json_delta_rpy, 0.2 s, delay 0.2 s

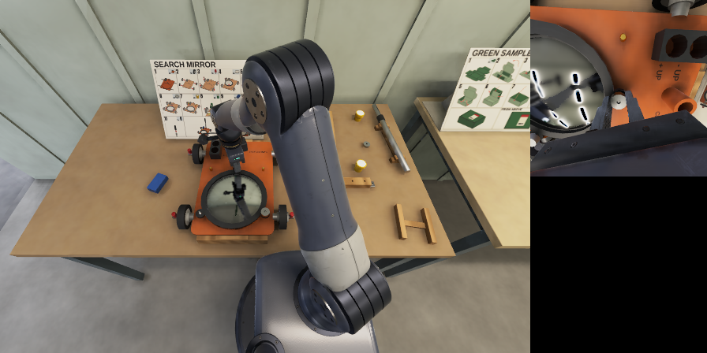R 468 255 83, 0 -1 -100, 94 33 -1, 26. Base. Head 0 57. Camera 10 153 716, 54 0 -84, 0 -100 0

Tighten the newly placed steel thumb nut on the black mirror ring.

{"arm": {"position": {"x": -0.7, "y": -0.3, "z": -0.2}, "rotation": {"roll": -0.4, "pitch": -0.5, "yaw": -23.9}, "grip": 0.00}}
